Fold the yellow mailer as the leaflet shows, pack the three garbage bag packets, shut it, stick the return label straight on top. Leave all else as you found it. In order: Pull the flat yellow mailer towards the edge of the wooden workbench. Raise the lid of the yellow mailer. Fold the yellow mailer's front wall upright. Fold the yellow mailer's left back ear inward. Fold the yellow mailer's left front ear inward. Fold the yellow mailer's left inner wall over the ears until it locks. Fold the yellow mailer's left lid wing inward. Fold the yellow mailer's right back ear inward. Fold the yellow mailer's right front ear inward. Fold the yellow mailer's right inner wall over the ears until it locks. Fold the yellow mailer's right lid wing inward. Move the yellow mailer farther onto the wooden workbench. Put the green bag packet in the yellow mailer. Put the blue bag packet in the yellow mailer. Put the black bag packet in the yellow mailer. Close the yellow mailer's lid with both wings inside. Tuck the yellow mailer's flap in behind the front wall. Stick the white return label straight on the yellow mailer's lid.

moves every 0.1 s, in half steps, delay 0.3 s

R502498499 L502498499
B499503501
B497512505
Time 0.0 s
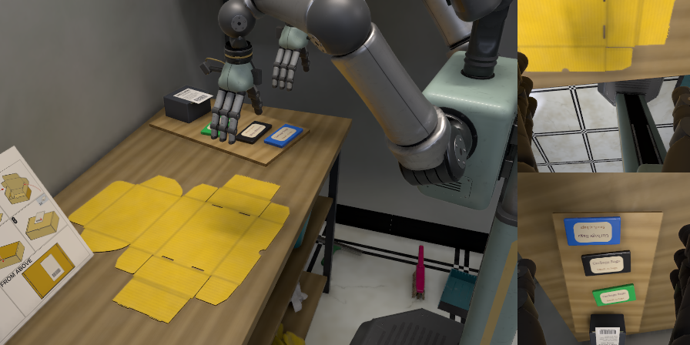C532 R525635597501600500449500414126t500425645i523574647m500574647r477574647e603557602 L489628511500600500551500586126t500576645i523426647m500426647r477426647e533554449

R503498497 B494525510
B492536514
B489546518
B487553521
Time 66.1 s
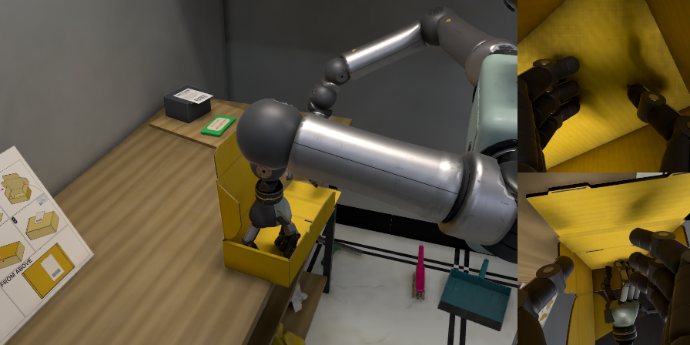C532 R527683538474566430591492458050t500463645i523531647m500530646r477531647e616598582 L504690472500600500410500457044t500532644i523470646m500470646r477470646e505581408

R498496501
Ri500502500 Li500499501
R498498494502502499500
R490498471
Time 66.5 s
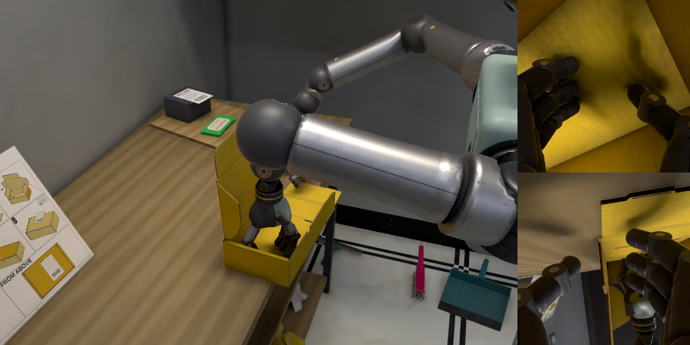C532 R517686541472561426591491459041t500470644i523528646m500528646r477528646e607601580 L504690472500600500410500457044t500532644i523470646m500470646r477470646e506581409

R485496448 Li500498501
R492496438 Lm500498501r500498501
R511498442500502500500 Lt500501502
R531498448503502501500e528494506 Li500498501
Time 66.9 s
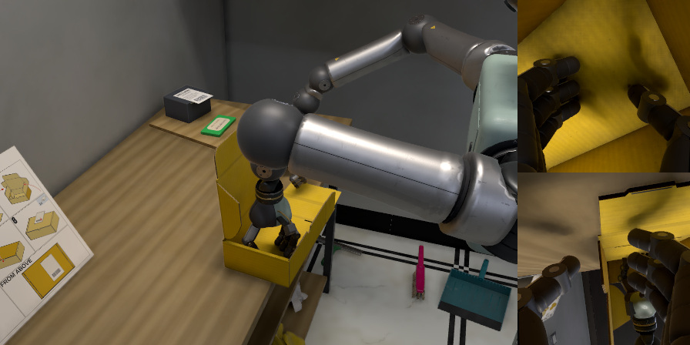C532 R516685539472561426590491458044t500468645i523530647m500530646r477530647e606601580 L504690472500600500410500457044t500532644i523470646m500470646r477470646e505581409

R544498454507502501500
R540498449520506501500
R530498440535510501500
R514496438543512500500
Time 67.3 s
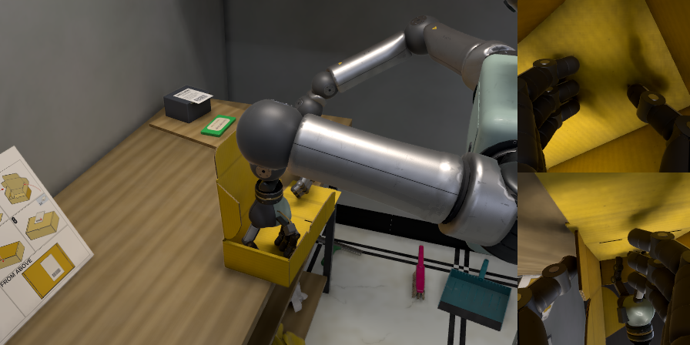C532 R518685527471562427590492457044t500468645i523530647m500530646r477530647e609601580 L504690472500600500410500457044t500531645i523470647m500470647r477470647e505581409

R499496440545514499500 Lr500498501
R485496443546514501500 Lt500502501
R474496448545512503500e398462468 Li500497501
R467494455545510505500
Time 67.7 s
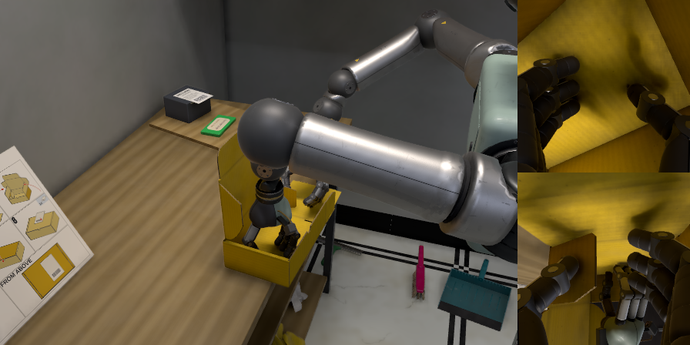C532 R525685517467574442587501451045t500467645i523530647m500530646r477530647e613598581 L504690472500600500410500457044t500532645i523470647m500470647r477470647e506581409

R460494465548510506500
R448494474544512508500 Lm500498501
R444494480538510508500
R463496489523506504500 Lt500503501
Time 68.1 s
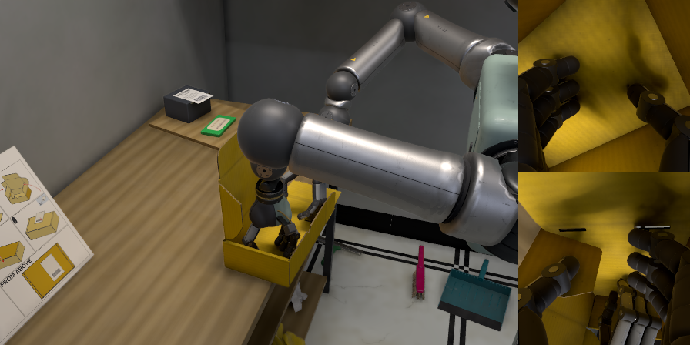C532 R521684505461589477582522447044t500468645i523530647m500530646r477530647e593590575 L504690472500600500410500457044t500532645i523470647m500470647r477470647e506581409

R486498497
Rt500499500
R504502505497500499500t500498500e507496506
R529504512479494496500e559502549 Li500497500
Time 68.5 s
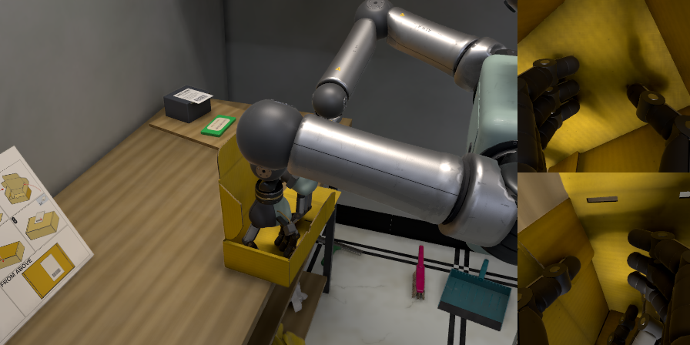C532 R511683501456590504577540450043t500469645i523530647m500530646r477530647e570584559 L504690472500600500410500457044t500531645i523469647m500469647r477469647e506581409

R556506520458488491500t500498500e623524594 Lt500504501
R556504531444490495500t500498500e659548603
R534498540437496504500e666562583 Lm500499500
R518494549436498507500t500499500e654558558
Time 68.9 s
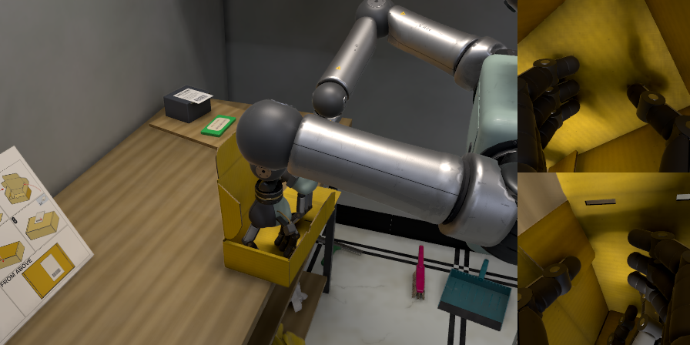C532 R513684502457590498578536449044t500469645i523530647m500530646r477530647e575584562 L504690472500600500410500457044t500531645i523469647m500469647r477469647e506581409

R519494561438494506500t500500501e630550533 Li500499500
R533492575461486499500t500501500e592518519
R555492586498476486500 Lm500497501r500497501
R566498577523468471500
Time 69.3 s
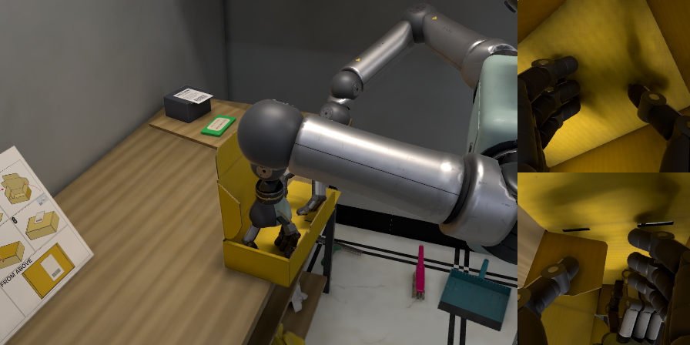C532 R521683510458580458580512442045t500467645i523530647m500530646r477530647e608595580 L504690473500600500410500457044t500532645i523469647m500470646r477470647e505581408

R565512560526464457500
R571518531519470456500 Lr500496501
R586514499513480462500 Li500500501
R570512471508488473500 Lm500497501
